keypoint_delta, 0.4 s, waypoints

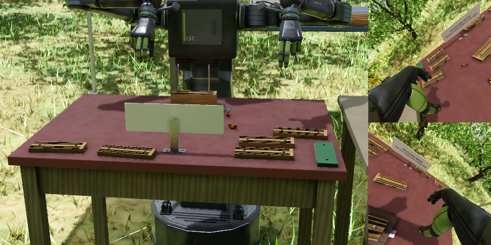R -142 402 1919, 0 100 0, -30 0 -95, 69, tips 15 5 125, 24 89 126, 7 89 126, -10 40 66, -22 39 59. L 333 403 1805, -3 100 1, 16 -1 99, 69, tips 15 -4 125, 24 -89 125, 6 -89 125, -10 -40 66, -21 -39 59. Base. Camera 616, -1 32 95, 100 2 0

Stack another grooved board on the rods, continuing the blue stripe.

R391497481508501500488500498t500500500i500501500m500501500r500500500l500500500 L499500500501499505500499496t500500500i500500500m500499500r500500500l500500500 B500500500
